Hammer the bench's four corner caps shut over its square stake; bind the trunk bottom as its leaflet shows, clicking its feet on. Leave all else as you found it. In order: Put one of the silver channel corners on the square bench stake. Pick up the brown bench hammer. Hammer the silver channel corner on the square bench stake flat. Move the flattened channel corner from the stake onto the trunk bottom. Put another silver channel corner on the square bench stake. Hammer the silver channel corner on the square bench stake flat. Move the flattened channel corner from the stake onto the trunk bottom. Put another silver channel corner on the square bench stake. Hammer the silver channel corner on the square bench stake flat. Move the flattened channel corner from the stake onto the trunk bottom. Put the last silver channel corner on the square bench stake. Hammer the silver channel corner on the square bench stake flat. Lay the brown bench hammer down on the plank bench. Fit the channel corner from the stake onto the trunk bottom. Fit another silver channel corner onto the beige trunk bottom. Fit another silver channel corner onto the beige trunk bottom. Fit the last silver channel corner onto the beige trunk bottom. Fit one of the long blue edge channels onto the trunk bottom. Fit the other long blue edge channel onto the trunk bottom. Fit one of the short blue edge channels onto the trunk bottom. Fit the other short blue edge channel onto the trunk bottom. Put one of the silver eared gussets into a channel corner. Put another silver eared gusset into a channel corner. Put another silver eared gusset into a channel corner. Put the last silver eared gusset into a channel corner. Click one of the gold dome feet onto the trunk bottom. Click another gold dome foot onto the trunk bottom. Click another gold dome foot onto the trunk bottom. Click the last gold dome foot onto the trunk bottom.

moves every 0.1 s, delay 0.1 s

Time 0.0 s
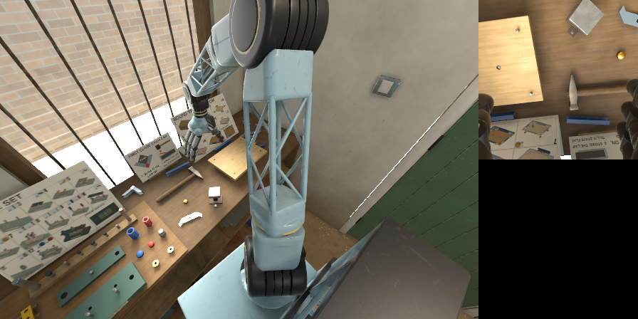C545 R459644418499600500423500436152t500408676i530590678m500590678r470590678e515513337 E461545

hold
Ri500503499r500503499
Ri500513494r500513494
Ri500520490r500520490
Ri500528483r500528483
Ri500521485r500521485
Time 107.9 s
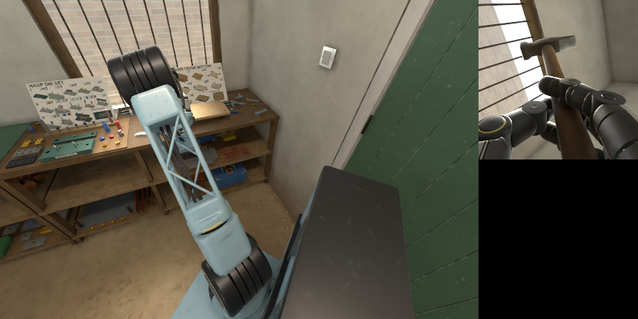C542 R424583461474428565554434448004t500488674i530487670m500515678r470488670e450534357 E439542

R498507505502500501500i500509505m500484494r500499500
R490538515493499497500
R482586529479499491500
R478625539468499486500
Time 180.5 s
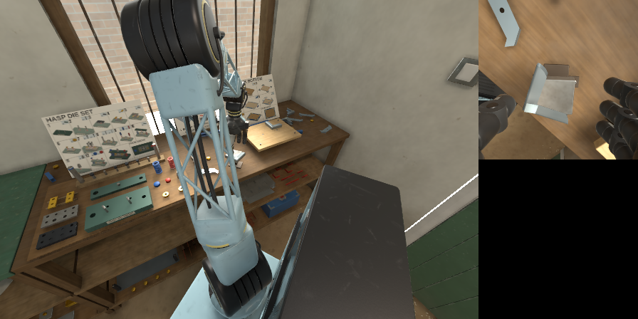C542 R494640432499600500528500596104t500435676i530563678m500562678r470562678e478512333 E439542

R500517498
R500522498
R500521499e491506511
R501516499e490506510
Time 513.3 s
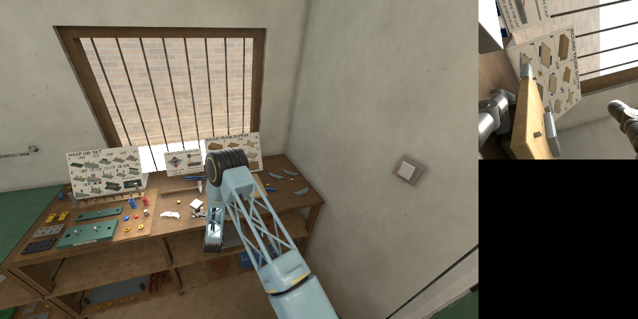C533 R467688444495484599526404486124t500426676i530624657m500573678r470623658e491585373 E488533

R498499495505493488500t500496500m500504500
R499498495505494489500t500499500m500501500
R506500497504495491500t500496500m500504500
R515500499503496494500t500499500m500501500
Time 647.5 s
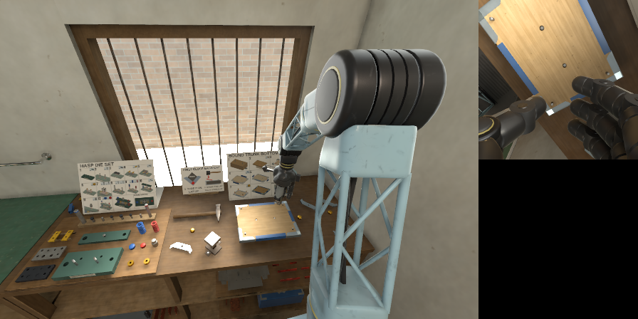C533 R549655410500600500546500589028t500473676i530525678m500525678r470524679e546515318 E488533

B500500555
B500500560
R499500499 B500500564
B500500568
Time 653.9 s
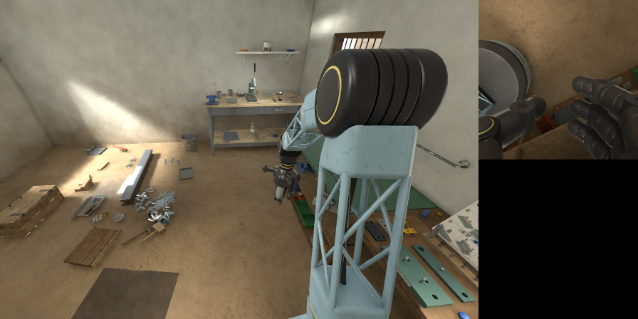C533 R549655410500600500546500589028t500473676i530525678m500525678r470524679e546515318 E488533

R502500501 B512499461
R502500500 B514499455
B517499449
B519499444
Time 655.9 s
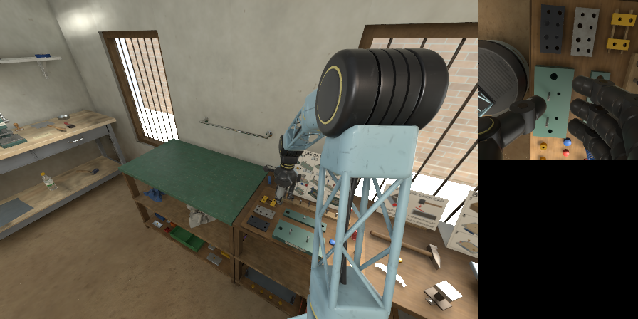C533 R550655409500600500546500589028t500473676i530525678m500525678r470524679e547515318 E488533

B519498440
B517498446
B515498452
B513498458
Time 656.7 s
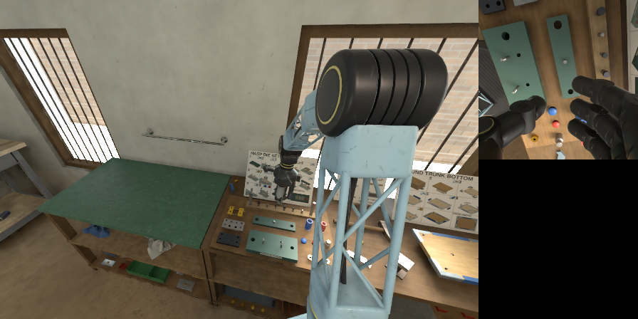C533 R550655410500600500546500589028t500473676i530525678m500525678r470524679e547515318 E488533

B502499492
hold
R499499500
hold
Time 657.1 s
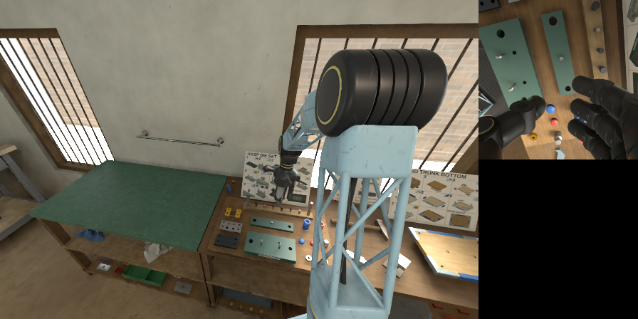C533 R550655410500600500546500589028t500473676i530525678m500525678r470524679e546515318 E488533

hold
hold
hold
hold
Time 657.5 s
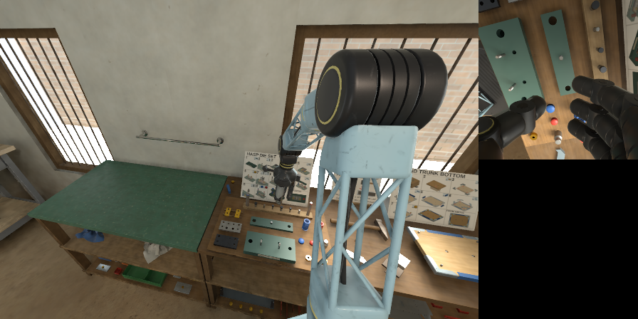C533 R549655410500600500546500589028t500473676i530525678m500525678r470524679e546515318 E488533

R497492503500498500500t500499500i500501500m500501500r500501500 B500500500
R492485509500494500500
R482486519500488500500
R472493528500482500500
R464498537500475500500
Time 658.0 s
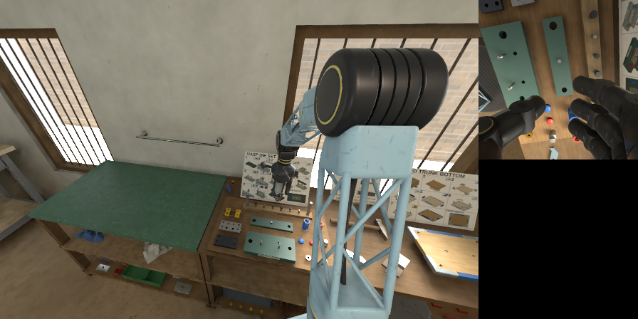C533 R544650415500600500535500594030t500472676i530525678m500526678r470525679e545516321 E488533

R461499540500469500500
R461500540500466500500
R462501540500465500500
R463500538500465501500
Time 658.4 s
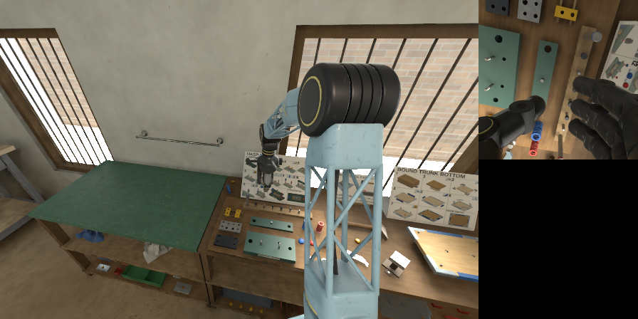C533 R530650429500600500497500600030t500472676i530525678m500526678r470525679e543521330 E488533

R464500536500465501500
R466500535501466501500
R466500535501466501500
R466500535500465500500
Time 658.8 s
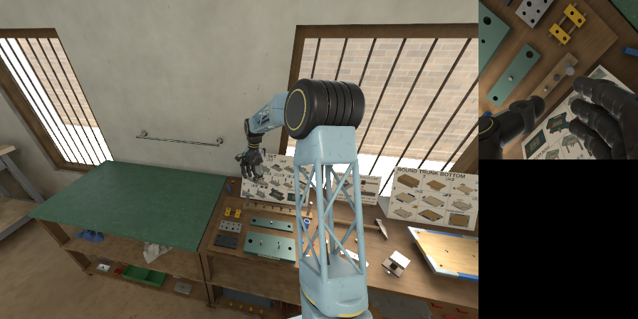C533 R515650444500600499449501586030t500472676i530526678m500526678r470525679e542530343 E488533

R466501535500465500500
R465502536501465501500
R465503536501465501500
R465510536501465500500
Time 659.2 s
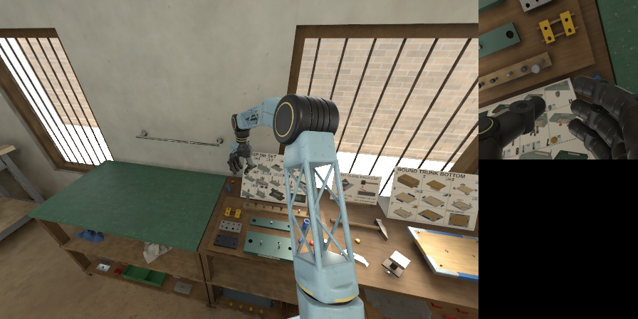C533 R499650460500600499411500545030t500472676i530525678m500526678r470525679e538545360 E488533

R465521535501466500500
R470537530500466500500
R477549524500468501500
R484557516501474501500
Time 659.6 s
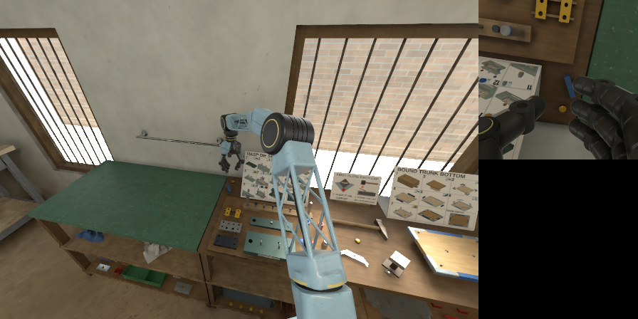C533 R486660473501600499400501497030t500472676i530526678m500526678r470525679e533563374 E488533

R490558510501481501500
R494556505501489500500
R498552503
R499541500
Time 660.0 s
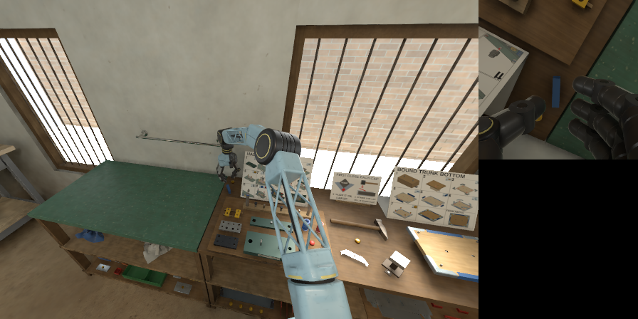C533 R482684477500600499404500474030t500472676i530526678m500526678r470525679e530576381 E488533

R500528499
R500514499
hold
hold
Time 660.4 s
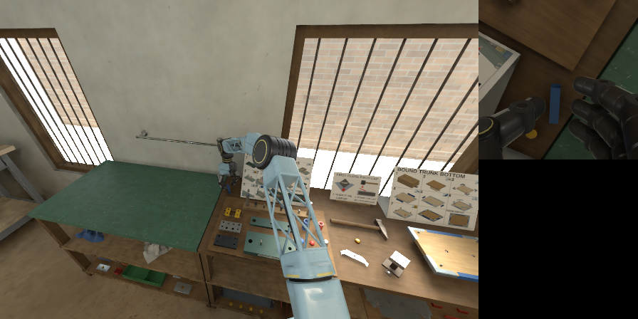C533 R481694477500600499403500474030t500472676i530526678m500526678r470525679e530579383 E488533

hold
R501509503498500500500
R502519506496500499500
R502526508494500498500
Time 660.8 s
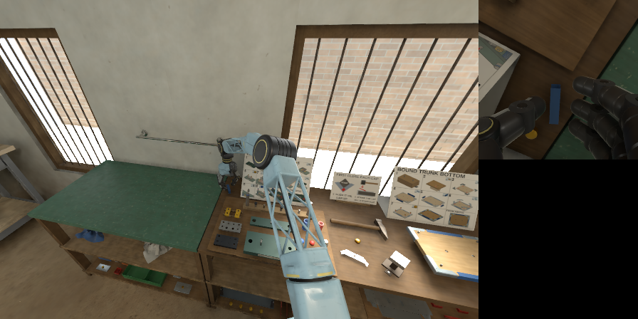C533 R482696478500600498403500474030t500472676i530526678m500526678r470525679e529584385 E488533

R502525507493501498500
R502521505495501499500
R501517503497500499500
R500512500
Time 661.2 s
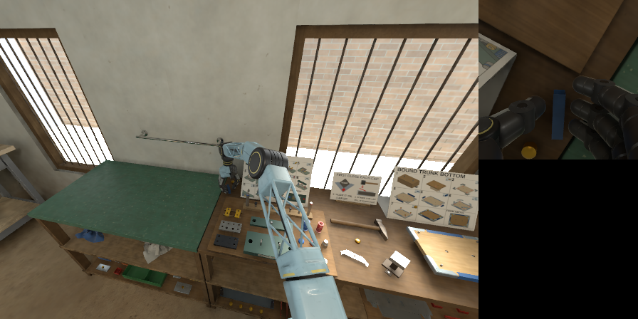C533 R483706480502599490403500475030t500472676i530526678m500526678r470525679e526597388 E488533

R500511499
R501507499
hold
Rr500501500
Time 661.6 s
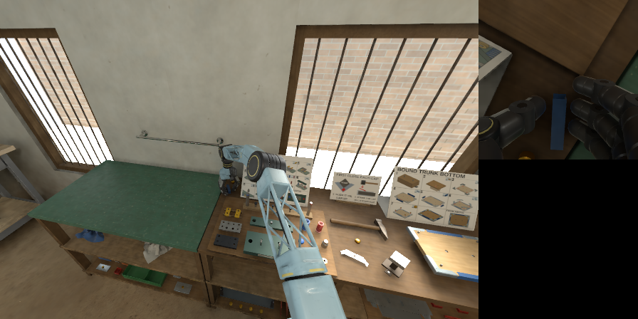C533 R482708480503599490403500474030t500472676i530526678m500526678r470525678e526598389 E488533

hold
hold
Rt500504500i500496500m500496500r500497501
Rt500508500i500493500m500492500r500493501
Rt500511500i500490500m500489500r500490501
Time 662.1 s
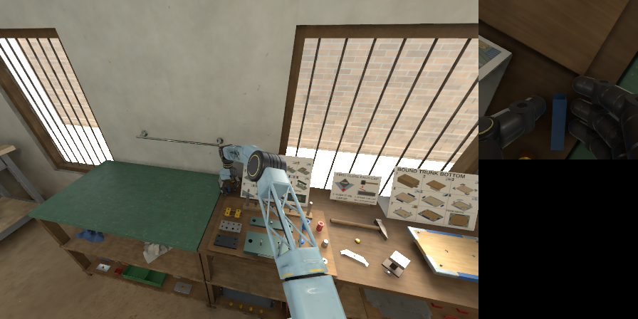C533 R482709480502599490403500474029t500473676i530525678m500525678r470525678e526598389 E488533

Rt500506500i500495500m500494500r500489500
Rt500506500i500495500m500495500r500494500
Rt500502499i500499499m500497499r500499499
Rt500505498i500497499m500496498r500498499
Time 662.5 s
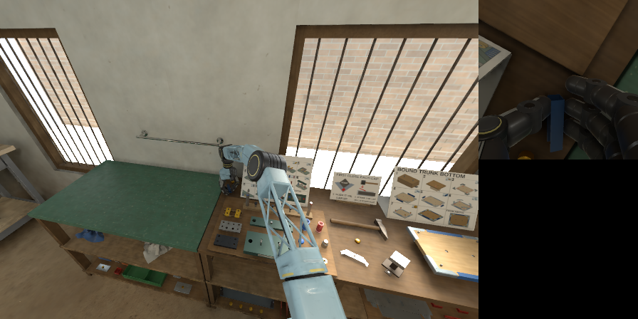C533 R482708480502599490403500474012t500482676i530516678m500516679r470517678e526598389 E488533

Rt500508496i500496498m500494497r500496498
R501500500t500509497r500495499
R501496500t500508497m500494498
R501492500m500493498
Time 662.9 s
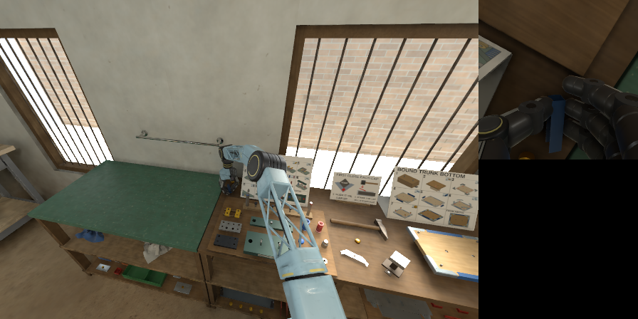C533 R483709480503599490403500474009t500485675i530513676m500516678r470515677e526598389 E488533

R500489500i500499500m500492497
R500491500t500505498r500498499
Rt500503499i500501501m500493498r500499500
hold
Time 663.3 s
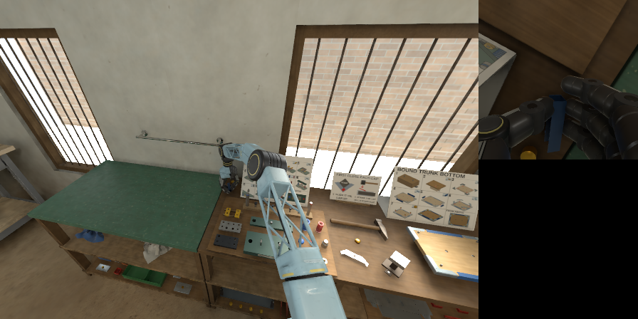C533 R483705480503599489403500474009t500485675i530512676m500516678r470515677e526596389 E488533

hold
Rt500504499r500498499
R500498500
R500487499
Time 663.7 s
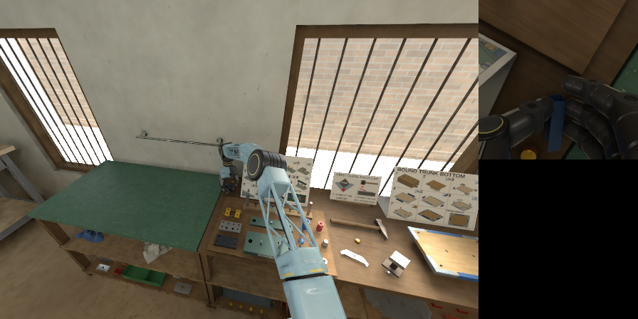C533 R483705480503599489403500474009t500484675i530513677m500516679r470515678e526597389 E488533

R500473497
R499458489t500505498i500499499m500492497e509467490
R498452478e514455485
R496455464e518446479
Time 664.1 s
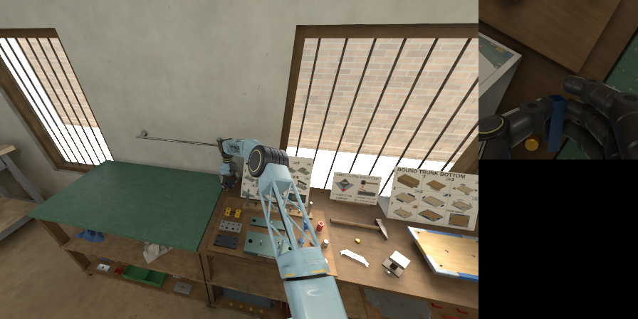C533 R482693477503599490403500474009t500484675i530512677m500516678r470515677e529584384 E488533

R494462452t500506498i500499500r500497499
R493471444t500507497m500491497
R493478439
R493485436
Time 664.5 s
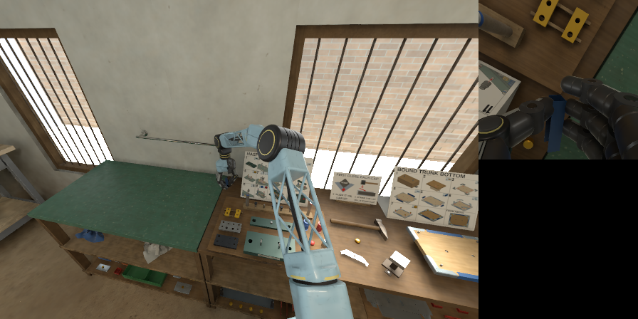C533 R480680460503599490403501474009t500485675i530511676m500516678r470515677e534566376 E488533

R493489434
R495493434
R499497437
R508498459
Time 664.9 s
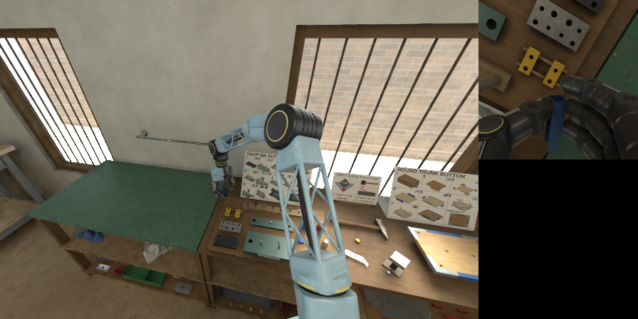C533 R478675430503599491403501474008t500485675i530511676m500516678r470515677e537543358 E488533

R519497485
R534491497499503501500
R546486493499506501500t500505498
R556486487499507501500t500504499i500501501m500492497r500499500
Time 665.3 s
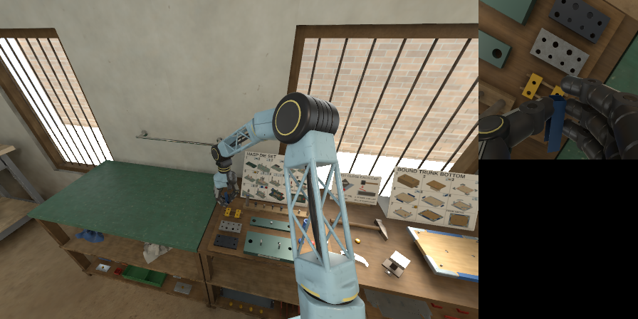C533 R486673423503599490403500476008t500485675i530511676m500516678r470515677e541538353 E488533

R561494486499508500500
R564500486499509500500m500491497r500498499e531486479
R564499485500510501500m500492497r500498499
R565499485500511501500
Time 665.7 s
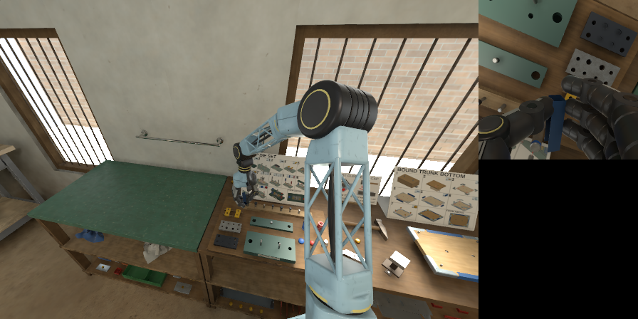C533 R510670418501599490401499487009t500484675i530512677m500516678r470515678e553531344 E488533

R564500485500512500500r500499500
R564500485500512500500
R565500485499512500500
R565499485500512501500
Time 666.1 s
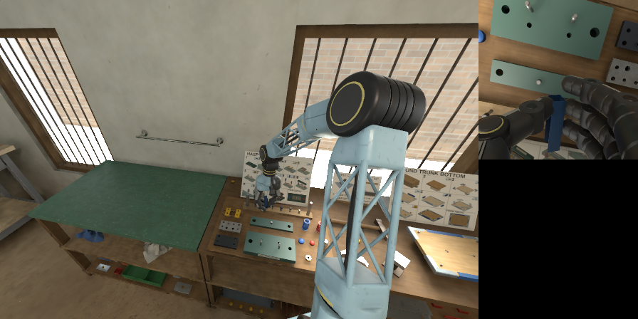C533 R540670412498600490400498505009t500484675i530512677m500516678r470515678e566525333 E488533

R564500486500513501500
R564500485500513500500
R564500485500513500500
R564500485500514500500
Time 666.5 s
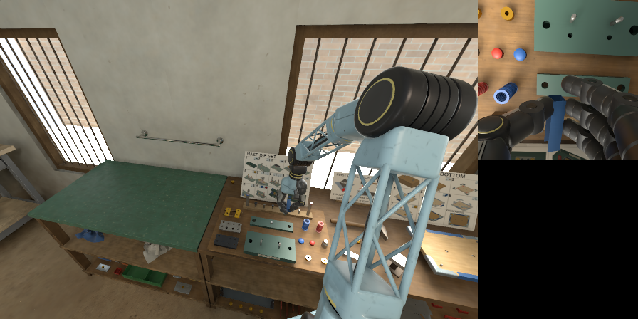C533 R566670406495599491403497523009t500484675i530512677m500516678r470515678e574523326 E488533

R564500485500514500500
R564500485500514500500
R563500485501514500500
R564500485501514500500
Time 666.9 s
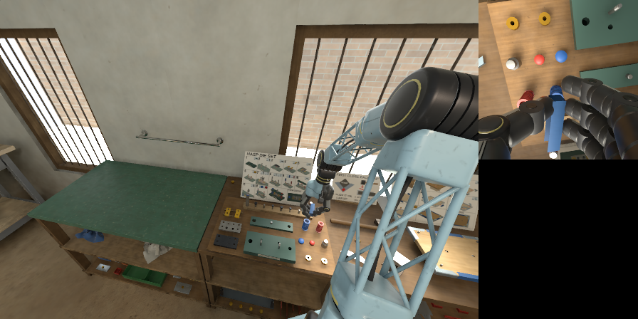C533 R590670401492599493409496540009t500484675i530512677m500516678r470515678e581523322 E488533

R564500485501513500500
R564500485500513500500
R565500485500513500500
R564500485501513500500
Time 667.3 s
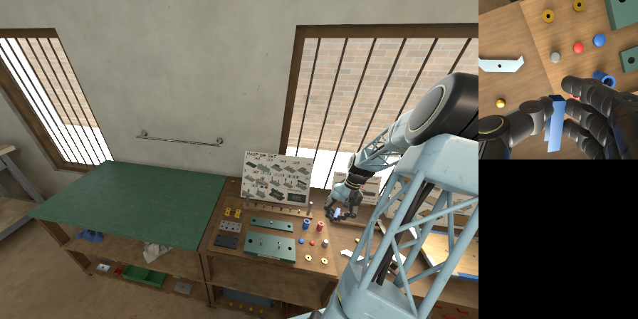C533 R620670395490599496419494559009t500484675i530512677m500516678r470515678e592525318 E488533

R564500485501513499500e527509492
R564500485501513499500e527511493
R564500485501512500500
R563500485501511500500i500499499m500491496r500498499
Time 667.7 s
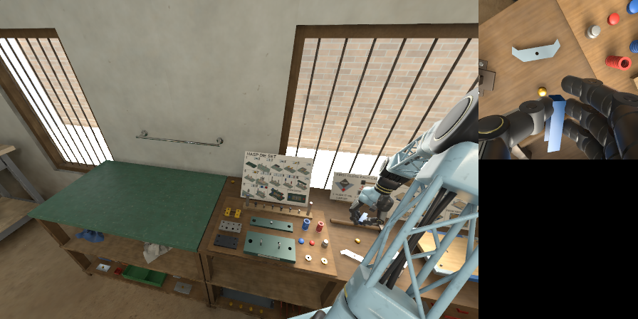C533 R643670390489599499430494571009t500484675i530512677m500516678r470515678e601528316 E488533

R564500486501511499500
R563504485500511499500t500506498r500497499
R562510486500510499500t500504499m500492497r500498500
R556523487501509500500t500505498m500491497
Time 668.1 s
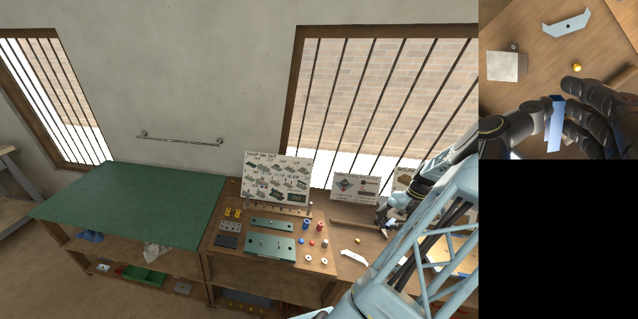C533 R673671383489599501444493583008t500484675i530511676m500516678r470514677e615537315 E488533

R547537489501508499500
R531548492501506499500t500506498r500498499
R516551497501504499500t500507498i500499500m500490496r500497499
R505543499
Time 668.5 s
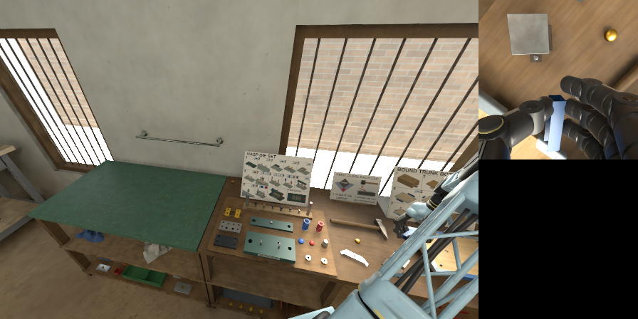C533 R690686380489599503453492588008t500484675i530511676m500516678r470514678e628550318 E488533

R500532499500500499500
R498517500
Rt500505498i500501500r500499499
R499501500t500503499i500502501m500492497
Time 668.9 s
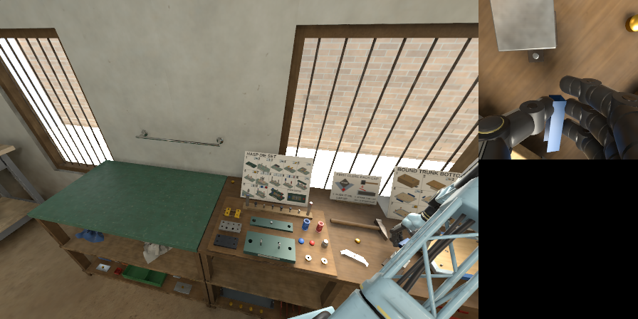C533 R691697379489599503453492588008t500485675i530510676m500516678r470514678e631554320 E488533

R499500500
Rr500499500
hold
hold
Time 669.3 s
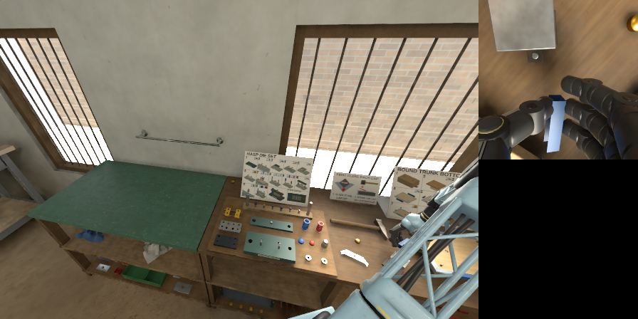C533 R691698380490599503453492588009t500484676i530512677m500516678r470514677e631554320 E488533

hold
hold
R503500499
R507501498499500500500
R510502497
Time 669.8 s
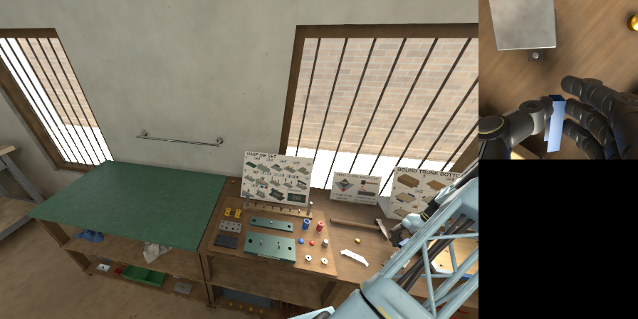C533 R692698379490599503453493588009t500484676i530512677m500516678r470515678e631555320 E488533

R509502497498500500500
R508501497
R507500499
R507500498
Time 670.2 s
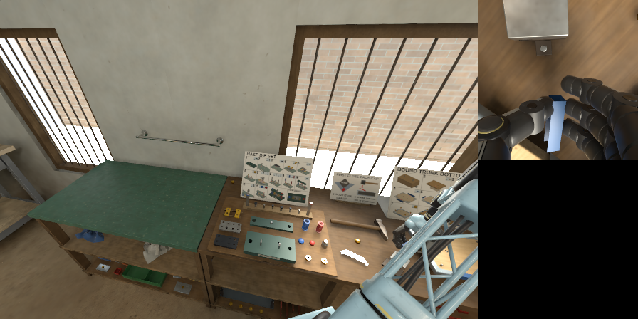C533 R696699378489599501453494588009t500484676i530512677m500516678r470515678e633557320 E488533

R506499498
R503500499
R501500500
R500498500
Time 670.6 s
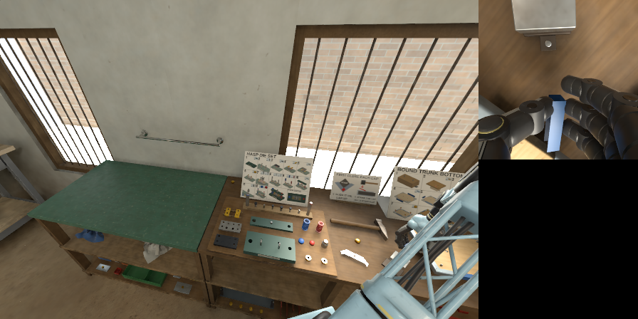C533 R697698378490599501453494588009t500484676i530512677m500516678r470515678e634558320 E488533

R500496500
hold
R500499500
R502500500
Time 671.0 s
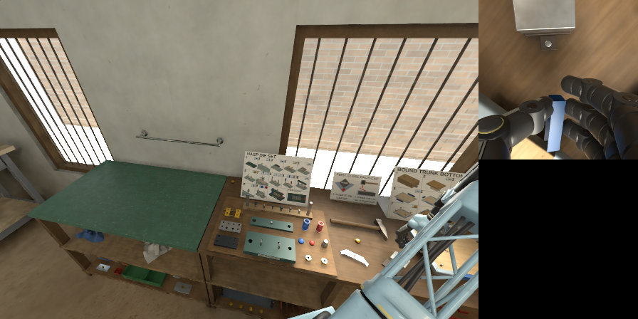C533 R697697378490599501453494588009t500484676i530512677m500516678r470515678e633557320 E488533

R504500499
R504501498503500501500
R503500498506500502500
R502499498508500503500
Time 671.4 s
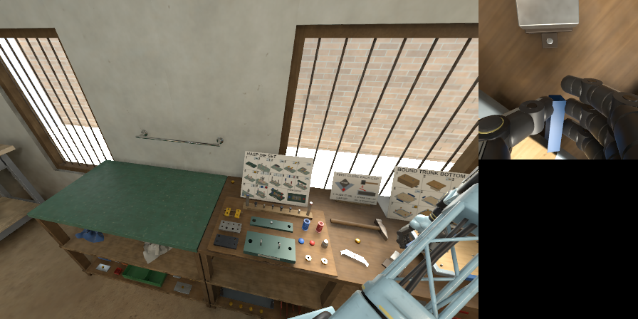C533 R699698378488599505453490588009t500484676i530512677m500516678r470515678e635558317 E488533

R502499498509500504500
R502500498509500504500t500505498m500491497r500498499
R502500497508500504500i500499500
R501499499506500503500t500504499i500500499
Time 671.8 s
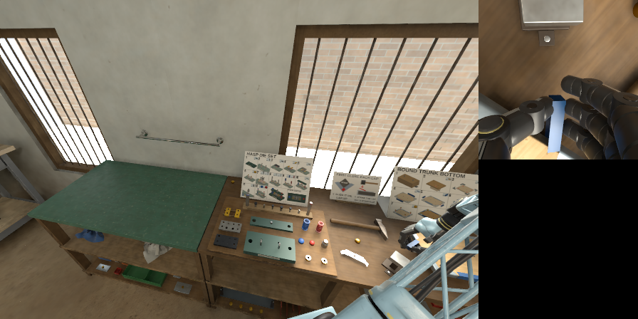C533 R699697377483597516454478586009t500484675i530512677m500516678r470514678e640559309 E488533

Rt500503499m500492497r500499500
Ri500501500
R499500500
hold
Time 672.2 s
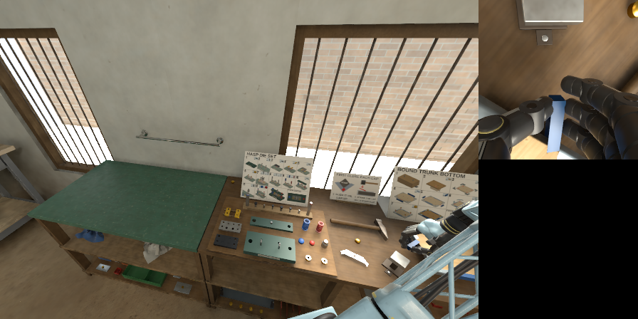C533 R700697377482597519454475585009t500484676i530512677m500516678r470515678e641559307 E488533

hold
R500500499
hold
hold
hold
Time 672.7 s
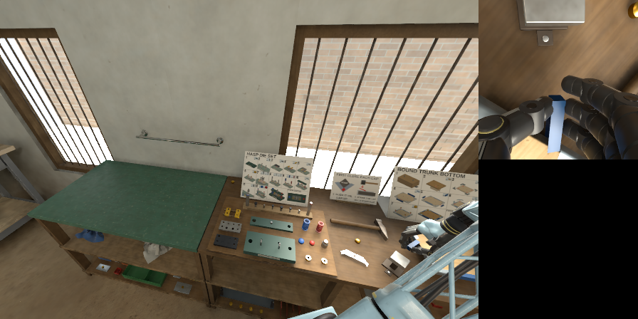C533 R700697377482597519454475585009t500484676i530512677m500516678r470515678e641559307 E488533

Rt500503499m500494498
Rt500501500m500498499r500499500
Rt500499500m500501500r500501500
Ri500501500
Rt500499500i500502500m500501500r500501500
Rt500499500r500502500
Rt500497500i500504500m500503500r500504500
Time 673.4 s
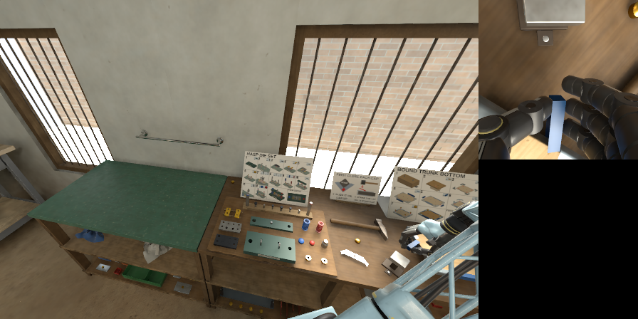C533 R700697377482597519454475585012t500482676i530513677m500518679r470516678e641559307 E488533

Rt500495500i500504500m500504500r500504500
hold
Ri500503501m500501500r500502500
R499500500499500499500i500503501
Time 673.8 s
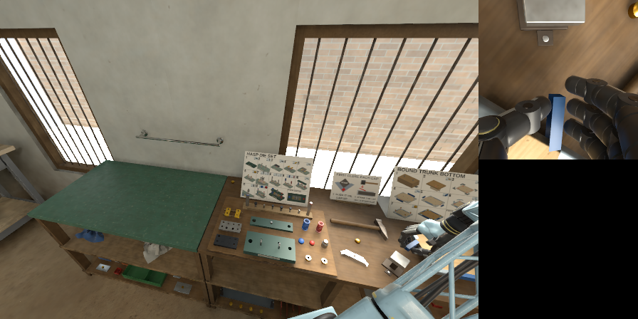C533 R700697377482597519454475585020t500478676i530517677m500521679r470520678e641559307 E488533

R498501501495501495500t500496500i500506501m500503499r500504500
R498502502490501491500t500496500i500506501r500504500
R497502504487501488500
R496503503486503488500t500498500r500502500
